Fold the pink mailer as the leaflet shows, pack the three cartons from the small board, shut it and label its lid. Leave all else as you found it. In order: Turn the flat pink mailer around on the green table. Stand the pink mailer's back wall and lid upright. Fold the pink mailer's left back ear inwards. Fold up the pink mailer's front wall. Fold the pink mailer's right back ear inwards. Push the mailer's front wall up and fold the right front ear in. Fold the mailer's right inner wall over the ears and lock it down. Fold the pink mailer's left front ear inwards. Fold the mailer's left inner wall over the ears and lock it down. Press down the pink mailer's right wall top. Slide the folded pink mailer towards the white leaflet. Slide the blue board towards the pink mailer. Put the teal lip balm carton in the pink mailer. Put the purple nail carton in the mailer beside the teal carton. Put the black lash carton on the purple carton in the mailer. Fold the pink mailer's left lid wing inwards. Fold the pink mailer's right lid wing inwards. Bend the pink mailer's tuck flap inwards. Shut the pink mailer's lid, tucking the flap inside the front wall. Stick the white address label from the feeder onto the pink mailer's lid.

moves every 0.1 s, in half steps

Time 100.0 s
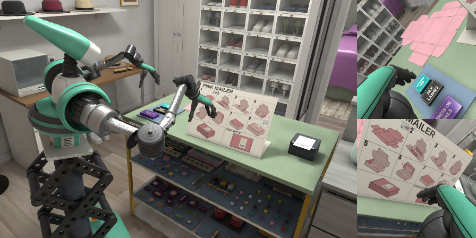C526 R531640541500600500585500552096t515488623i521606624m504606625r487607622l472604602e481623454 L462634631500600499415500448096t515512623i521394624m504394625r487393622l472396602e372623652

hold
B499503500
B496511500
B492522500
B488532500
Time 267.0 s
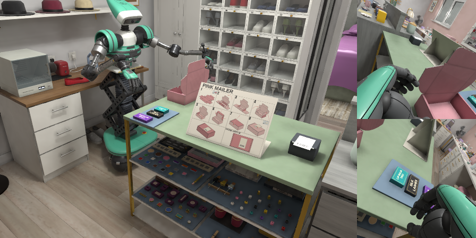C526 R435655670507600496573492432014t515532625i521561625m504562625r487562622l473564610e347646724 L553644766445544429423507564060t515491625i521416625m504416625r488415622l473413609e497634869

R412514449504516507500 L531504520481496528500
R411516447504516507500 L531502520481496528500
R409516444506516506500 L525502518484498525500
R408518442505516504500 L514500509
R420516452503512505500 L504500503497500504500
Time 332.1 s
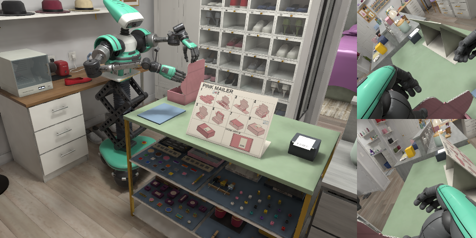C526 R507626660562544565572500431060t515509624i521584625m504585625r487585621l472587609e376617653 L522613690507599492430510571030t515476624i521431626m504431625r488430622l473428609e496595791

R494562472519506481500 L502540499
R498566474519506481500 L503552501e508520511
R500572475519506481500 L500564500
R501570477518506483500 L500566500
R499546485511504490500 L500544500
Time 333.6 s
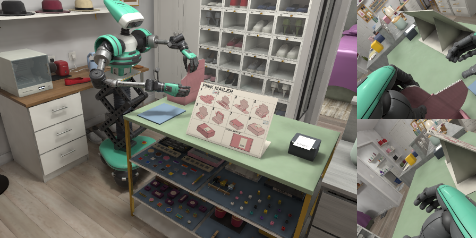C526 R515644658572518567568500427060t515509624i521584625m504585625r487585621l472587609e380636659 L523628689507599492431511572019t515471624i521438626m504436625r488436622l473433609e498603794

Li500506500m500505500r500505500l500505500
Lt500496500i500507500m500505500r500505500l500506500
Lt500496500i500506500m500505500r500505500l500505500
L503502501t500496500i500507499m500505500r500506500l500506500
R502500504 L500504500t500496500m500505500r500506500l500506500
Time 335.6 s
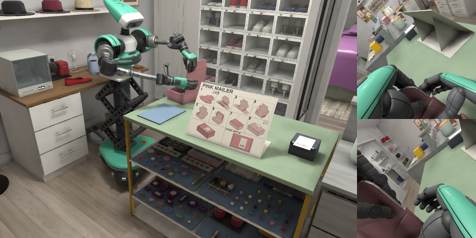C526 R529644689572518567568500427065t514505624i521584625m504585625r487585621l472587609e399615656 L522629689507599492432511572000t515462624i521450625m505449623r486451622l472450609e498603794

Rt501504500
Rt501505500
Rt501505501
Rt501505501
Rt501505501
hold
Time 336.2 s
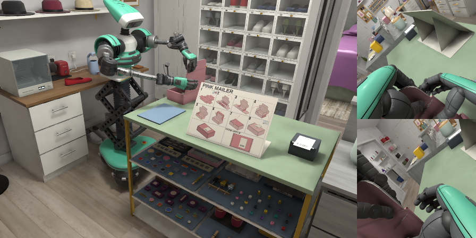C526 R529644689572518567568500427062t515508625i521584625m504585625r487585621l472587609e399615656 L522629689507599492432511572000t515461624i521449625m505449623r486451622l472451609e498603794

Rt502505500
Rt502505500 Lt505468483i498520490r503508496l502501499
hold
Rt502505500
hold
Rt501506499
hold
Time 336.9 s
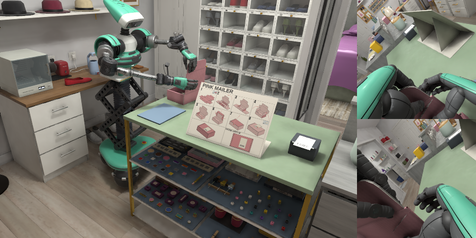C526 R529644689572518567568500427061t515509625i521584625m504585625r487585621l472587609e399615656 L522629689507599492432511572000t515461623i520449625m505449623r488451622l473450609e498603794

R481500499
R448498500t502504500 Lt505469484l499500500
R427500491
R427498473
R434500449t500500501
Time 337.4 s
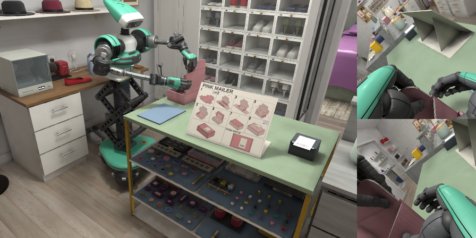C526 R516644687573518566567500426056t516514624i521584625m504585625r487585621l472587609e387614653 L522629689507599492432511572000t515461623i520449625m505449623r488452622l472451609e498603794

R440496430t499497500
R455498440t499496500
R479500468
Rt499498500
hold
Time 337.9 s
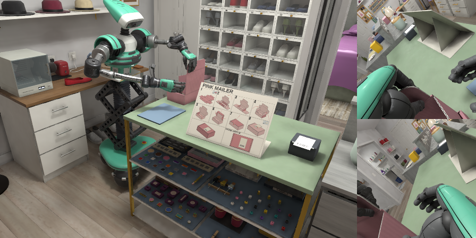C526 R508643675572518567568500427060t516510624i521584625m504585625r487585621l472587609e375617653 L522629689507599492431511572000t516461623i520449625m505449623r488452622l472451609e498603794

R501500502
hold
R501502497498498501500t500497500i500503500m500503500r500503500l500503500 Lt503477490i499514493m500503498r501505497
R511514487491490509500t500491500i500509500m500509500r500509500l501505499 Lt501493498i500504499m500501500r500502499
R522528473484484517500t500486500i500514500m500514500r500513500l501509497 Lt500501500i501499500m500499500r500499500l500499500
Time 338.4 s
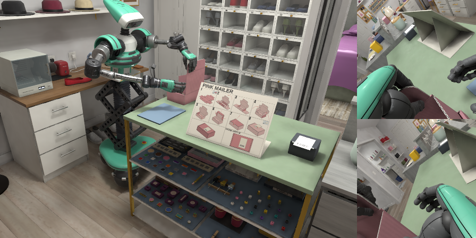C526 R508644675570521568570500429066t515506624i521588625m504588625r487588622l472590609e376619654 L522629689507599492432511572000t515461623i517448625m505449623r488451622l472451609e498603794

R526538459479482520500t500483499i500516499m500517500r500516500l500510496 Lt500502500i503499500m500499500r500499500l500498500
R529542456479484520500t500486499i500513499m500514500r500514500l500509496 L500496500t500502500i501498500m500498500r500498500l500497500
R537546455477490521500m500508500l499508496 L498476501500502500500t500502500i500498500m500497500r500497500l500497500
R549548460474496523500l499506497 L496458505499504498500t500506500i500490501m500493501r500492500l500494500
R555552475473500521500 L496456509494500492500t500509500i500488499m500489501r500488500l499487500
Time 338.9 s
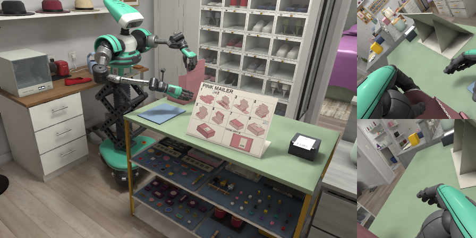C526 R517657664555547569578501438096t515488623i521606624m504606625r487607622l472602604e388627656 L522625689508599492432511573006t515466624i520444626m505445624r488447622l473447609e498602794

R557554497475502520500 L498468513487494484500t500506500i501490499
R563554525478502518500 L504480516482490478500m499494501r500492500
R563546542482502514500 L507490517482488478500r500495500l501494500
R540528533 L507496512488492486500m500498501
R514510513 L502498504m500499500
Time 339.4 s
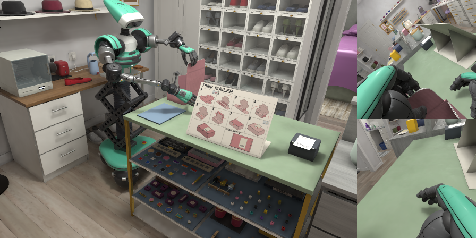C526 R531670669548564560578501437096t515488623i521606624m504606625r487607622l472604602e405626660 L523620693524595480431531565022t515472624i521434625m504435625r488435622l473433609e500602801

hold
Lt500500501
R500498500498500501500
hold
L502500504
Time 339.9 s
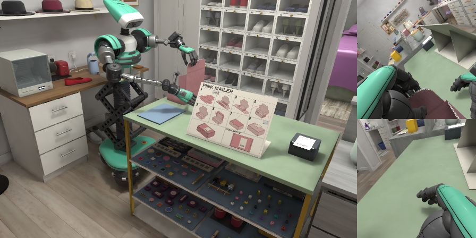C526 R531670669548565559578500437096t515488623i521606624m504606625r487607622l472604602e405625660 L523620692524595480431531565022t515472625i521434625m504435625r488434622l473432609e500602801

hold
hold
L500498500
hold
hold
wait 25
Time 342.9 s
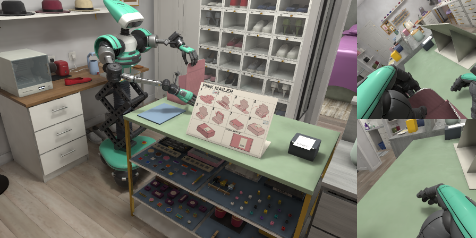C526 R531670669548565559578500437096t515488623i521606624m504606625r487607622l472604602e405625660 L523620693524595480431531565022t515472625i521434625m504435625r488434622l473432609e500602801

R506500515 Lt500495499i500502500m500503500r500504500l500502500
R514502531 Lt500494499i500503500m500505500r500506500l500504500
R519502540 Li500503500
R519502540 Lt500496500i500504500m500505500r500506499l500504500
R518502538 Lm500505500r500506500l500504500
